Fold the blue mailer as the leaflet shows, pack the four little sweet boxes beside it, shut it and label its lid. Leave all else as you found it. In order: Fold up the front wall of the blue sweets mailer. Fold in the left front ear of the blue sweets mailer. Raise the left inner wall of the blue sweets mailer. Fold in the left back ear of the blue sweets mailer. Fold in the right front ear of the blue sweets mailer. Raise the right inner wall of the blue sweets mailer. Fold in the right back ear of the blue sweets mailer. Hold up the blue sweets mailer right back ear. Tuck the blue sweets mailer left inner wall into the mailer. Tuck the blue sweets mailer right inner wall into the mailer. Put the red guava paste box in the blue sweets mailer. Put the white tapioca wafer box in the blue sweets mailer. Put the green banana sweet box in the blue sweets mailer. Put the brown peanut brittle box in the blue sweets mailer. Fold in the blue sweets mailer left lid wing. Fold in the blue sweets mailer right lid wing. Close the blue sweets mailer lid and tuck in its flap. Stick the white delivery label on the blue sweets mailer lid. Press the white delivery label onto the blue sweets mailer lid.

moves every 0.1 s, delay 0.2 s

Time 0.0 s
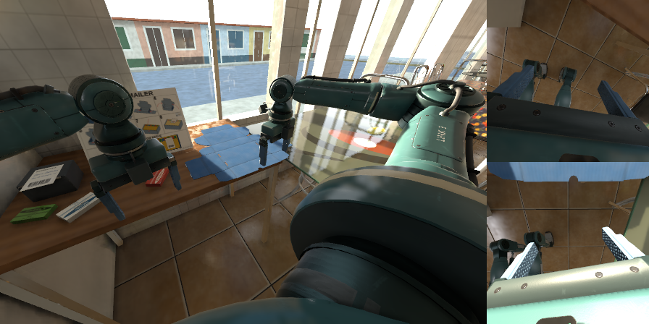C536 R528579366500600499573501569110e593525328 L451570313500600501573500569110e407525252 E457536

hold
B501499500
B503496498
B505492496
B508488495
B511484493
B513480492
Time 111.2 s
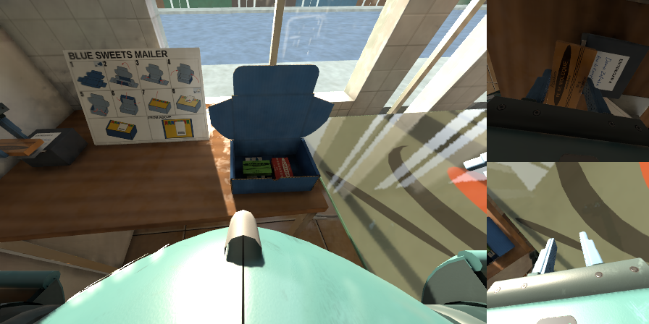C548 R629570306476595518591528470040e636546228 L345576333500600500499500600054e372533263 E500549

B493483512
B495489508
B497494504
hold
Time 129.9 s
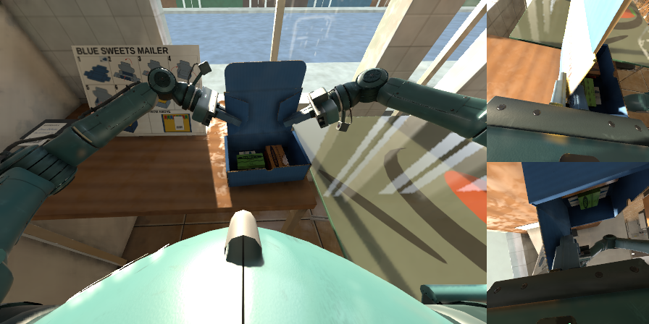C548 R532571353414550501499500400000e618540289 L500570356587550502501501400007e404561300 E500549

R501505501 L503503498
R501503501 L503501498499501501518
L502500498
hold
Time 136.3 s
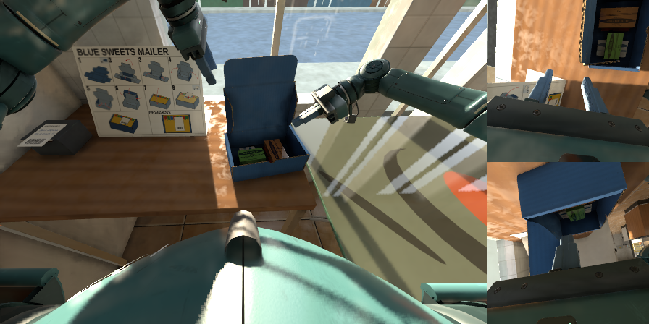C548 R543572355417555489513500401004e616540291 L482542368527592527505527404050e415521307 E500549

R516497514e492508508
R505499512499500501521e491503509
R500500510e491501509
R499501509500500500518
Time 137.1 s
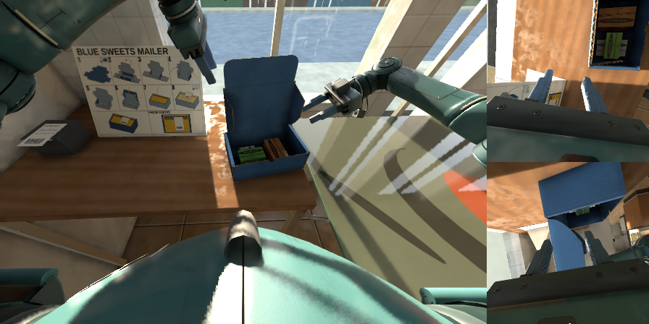C548 R550570364414550488513500401056e610542296 L482542368527593527505527404050e415521307 E500549

hold
R496502511500503500510
R492503521500506500500
R485503515500505500500
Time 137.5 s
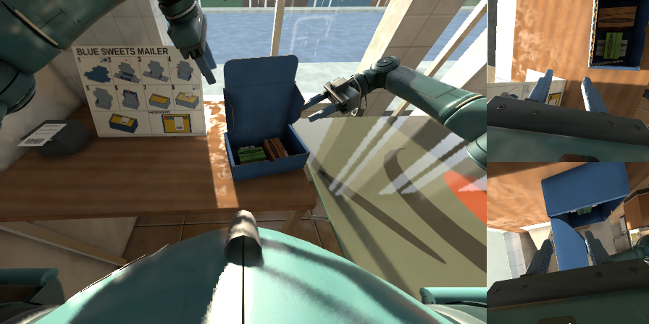C548 R550570366414550490512500401060e608543298 L482542368527592527505527404050e415521307 E500549

R482503502500503500496
R479502495
R478502495500501500483
R477501497
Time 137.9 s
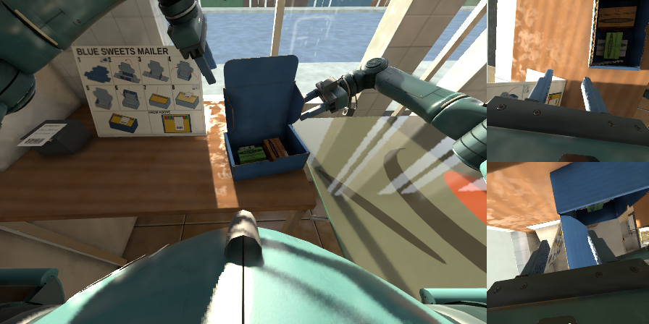C548 R542572369413550494507500400062e606544299 L482542368527593527505527404050e415521307 E500549

R477500498500500500479
R479500499501497500500
R483500501500494500475
R487500503500493500500
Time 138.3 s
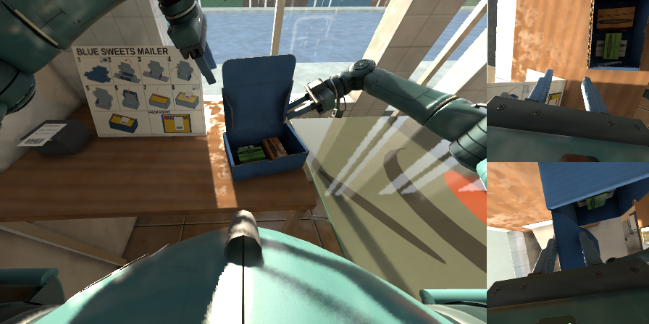C548 R533572368414550493508500400032e604544301 L482542368527593527505527404050e415521307 E500549

R490500503500494500490
R494500501500494500492
R498500500500495500493
hold
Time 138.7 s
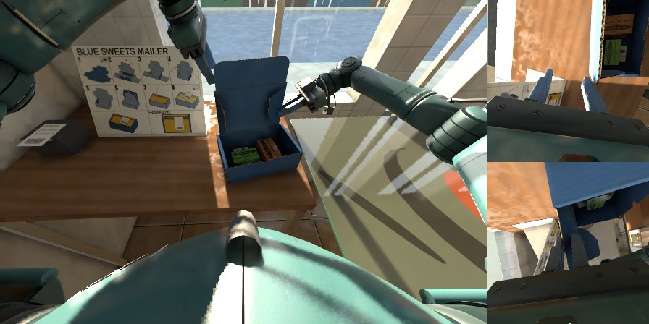C548 R529572369415550484518500402007e597544305 L482542368526593527505527404050e415521307 E500549

hold
hold
R502500496500503500500 L499492504
R504500491500505500500 L499483508
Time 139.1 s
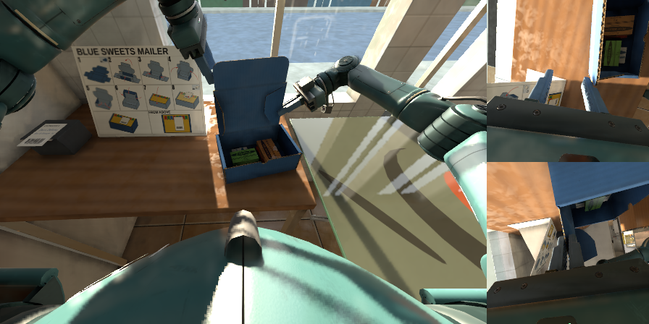C548 R529572369415550482520500402006e595544306 L482542368527593527505527404050e415521307 E500549

R507500486500508500500 L500478509
R508500483500509500500 L503480508500500501500
R509500480500510500500 L518487503500500505500e526484503
R509499479500511500500 L536496498500499510500e541482505
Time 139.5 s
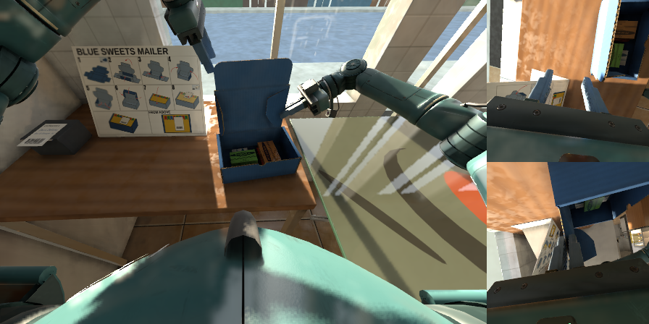C548 R531572363414550491511500401006e607545299 L482534371526593527505527404050e420516308 E500549

R509499480500510501500 L547500495500499512500e552483505
R508499484500508501500 L548500494500499513500
R505499489500506500500 L546499494500499512500
R503500493500504500500 L543499494500499511500
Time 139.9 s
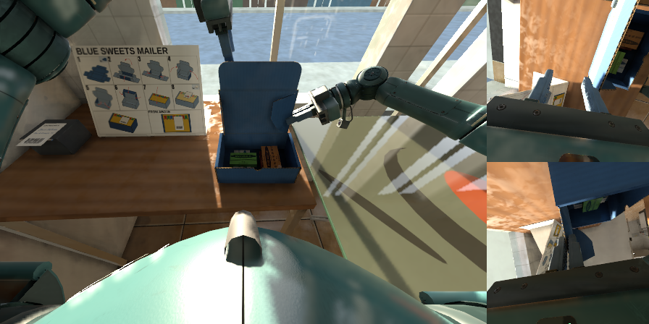C548 R535572355413550503496500400005e618544288 L499532370511596526501526404050e440509310 E500549

R501502497 L527500496500500507500
R500505499 L510501498500500503500
hold
R500505500
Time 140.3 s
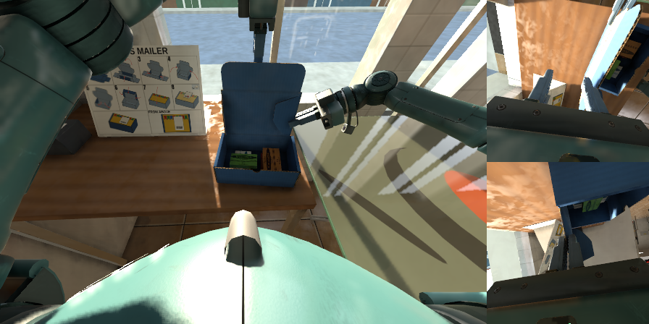C548 R536572354413550506493500400006e621544285 L511532368500597526499526403050e458507308 E500549

L500500501
hold
L500500499500501500510
R500505500 L501501490498504500500
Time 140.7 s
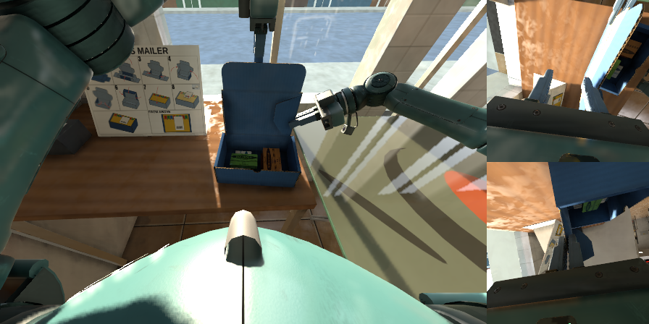C548 R536572353413549506493500400005e621545285 L511532368500597526499526403050e458507308 E500549

R500506500 L502504480496506500522
L502509479494504500500
R500505502 L501516483493501501514
L500523487491500501500
